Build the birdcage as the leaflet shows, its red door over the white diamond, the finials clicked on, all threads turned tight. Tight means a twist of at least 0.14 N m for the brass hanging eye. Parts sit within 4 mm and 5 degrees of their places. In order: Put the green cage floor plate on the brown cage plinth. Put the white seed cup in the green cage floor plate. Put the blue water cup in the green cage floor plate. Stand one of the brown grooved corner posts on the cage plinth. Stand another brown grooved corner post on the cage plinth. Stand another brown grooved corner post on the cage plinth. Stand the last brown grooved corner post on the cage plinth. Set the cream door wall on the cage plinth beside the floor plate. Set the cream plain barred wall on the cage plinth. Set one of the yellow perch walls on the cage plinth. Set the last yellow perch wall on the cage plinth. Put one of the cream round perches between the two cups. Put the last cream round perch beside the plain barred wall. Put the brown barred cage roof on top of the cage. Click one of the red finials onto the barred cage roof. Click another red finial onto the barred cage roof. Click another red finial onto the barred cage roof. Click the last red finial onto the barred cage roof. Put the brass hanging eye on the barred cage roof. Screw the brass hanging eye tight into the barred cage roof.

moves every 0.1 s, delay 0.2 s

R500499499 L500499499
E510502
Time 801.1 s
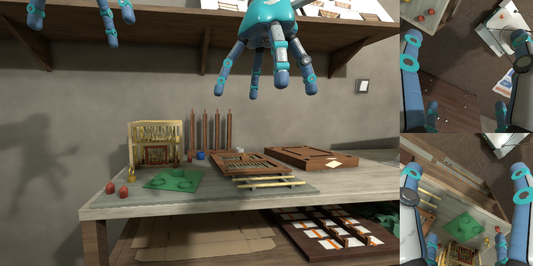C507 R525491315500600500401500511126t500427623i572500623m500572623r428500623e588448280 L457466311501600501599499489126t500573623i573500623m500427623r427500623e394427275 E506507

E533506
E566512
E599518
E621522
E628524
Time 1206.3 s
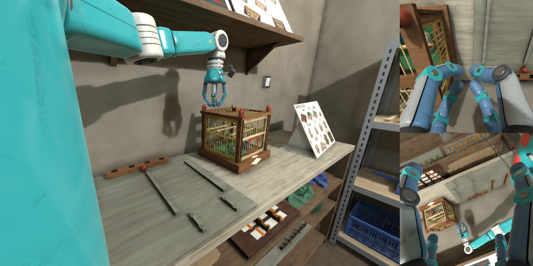C515 R588480226452576543430437533126t500427623i572500623m500572623r428500623e608482146 L514515406501600499482499402016t500515623i515500623m500485623r485500623e464473355 E555516

hold
hold
hold
hold
hold
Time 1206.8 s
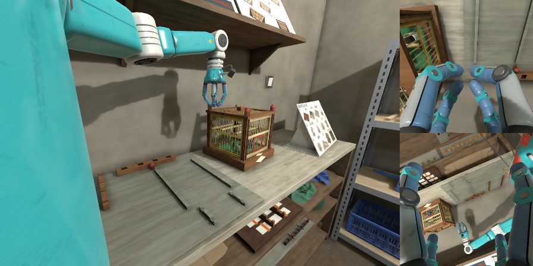C516 R588480226452576543430437533126t500427623i572500623m500572623r428500623e607482145 L514515406501600499482499402016t500515623i515500623m500485623r485500623e463473355 E555516

hold
hold
L490508498 B500500500
L479517496
L469524496
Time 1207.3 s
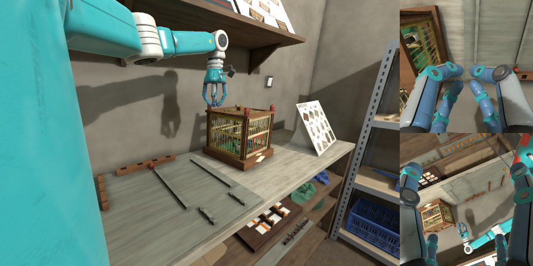C516 R588480226452576543430437533126t500427623i572500623m500572623r428500623e607482146 L513515406501600499482499402016t500515623i515500623m500485623r485500623e461474355 E555516

L466529496
L464532495
L463532495
L462531495
L462531496
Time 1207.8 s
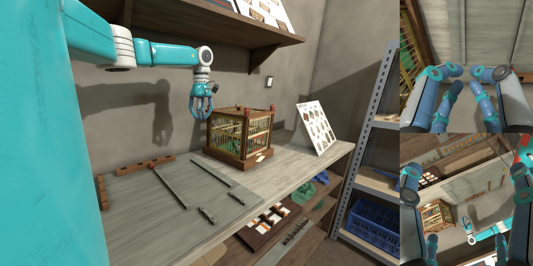C516 R588480226452576543430437533126t500427623i572500623m500572623r428500623e607482146 L498529404500600500482500402016t500515623i515500623m500485623r485500623e444478356 E555516

L463531497
L462531498
L461531499
L461530500
L461529501
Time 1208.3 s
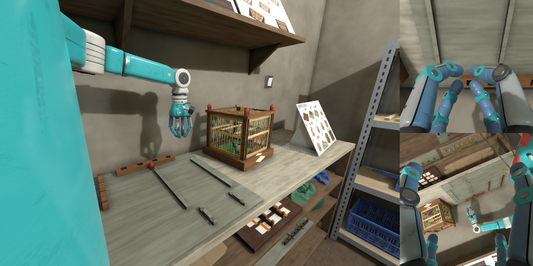C516 R588480226452576543430437533126t500427623i572500623m500572623r428500623e607482146 L476549403501600500482500402016t500515623i515500623m500485623r485500623e425479352 E555516

L461529502
L461527502
L463525502
L470519502501499500500
L478514502
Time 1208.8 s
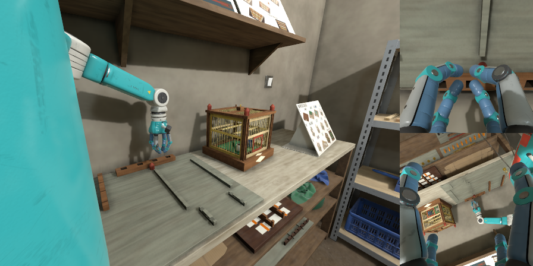C516 R588480226452576543430437533126t500427623i572500623m500572623r428500623e607482146 L457564404501600499482500402016t500515623i515500623m500485623r485500623e419481349 E555516

L487507501
hold
hold
hold
L500504501
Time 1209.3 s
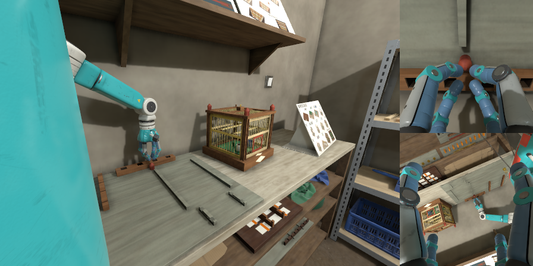C516 R588480226452576543430437533126t500427623i572500623m500572623r428500623e607482146 L447571404501600500483500401016t500515623i515500623m500485623r485500623e416483348 E555516

L501509502
L501510501499501501500
L500509500
L499508500500500500500
L499507499
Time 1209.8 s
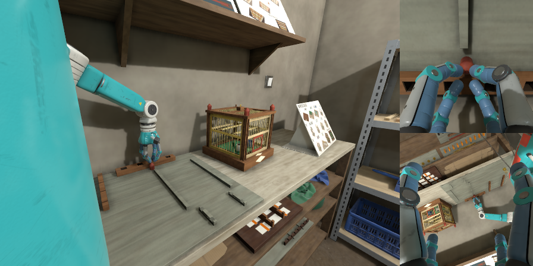C516 R588480226452576543430437533126t500427623i572500623m500572623r428500623e607482146 L447575405500600499482499402016t500515623i515500623m500485623r485500623e418487349 E555516

L499504496
L498501493
L498498491
L498498490
L498499491
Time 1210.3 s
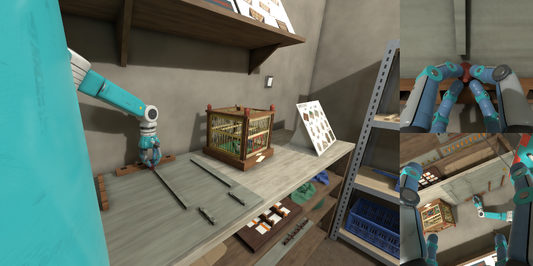C516 R588480226452576543430437533126t500427623i572500623m500572623r428500623e607482146 L446578403500600500482500402016t500515623i515500623m500485623r485500623e417487348 E555516

L498499492
L498499491
L498499491
L498498491
L498498491
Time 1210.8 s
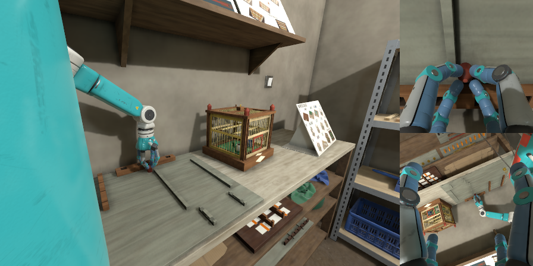C516 R588480226452576543430437533126t500427623i572500623m500572623r428500623e607482146 L446578399500600500482500402016t500515623i515500623m500485623r485500623e415484347 E555516

L498499491
L498499491
L498499491
L498499492
L499499495
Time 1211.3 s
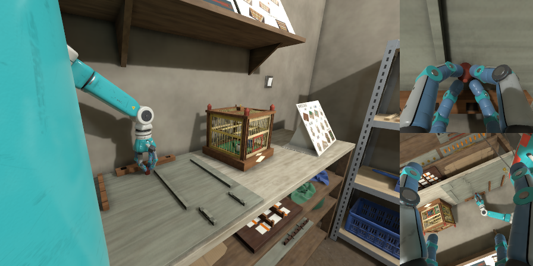C516 R588480226452576543430437533126t500427623i572500623m500572623r428500623e607482146 L445578394500600500482500402016t500515623i515500623m500485623r485500623e412481346 E555516

L499499498
hold
hold
Lt500504500i504500500m500496500r496500500
Lt500510500i510500500m500490500r490500500
hold
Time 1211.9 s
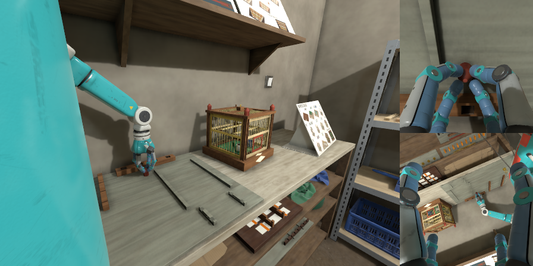C516 R588480226452576543430437533126t500427623i572500623m500572623r428500623e607482146 L445578392500600500482500402017t500515623i515500623m500485623r485500623e412479346 E555516

hold
hold
hold
L500497500
L500491500
L500484500
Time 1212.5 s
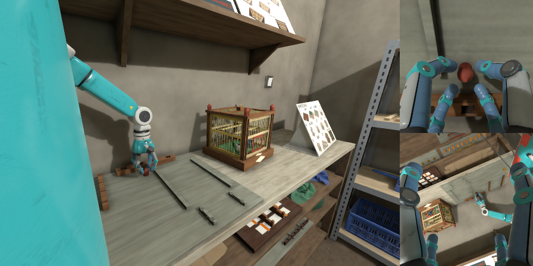C516 R588480226452576543430437533126t500427623i572500623m500572623r428500623e607482146 L445577392500600500482499402036t500525623i525500623m500475623r475500623e412479346 E555516

L499482501
L500484502
L500490502
hold
hold
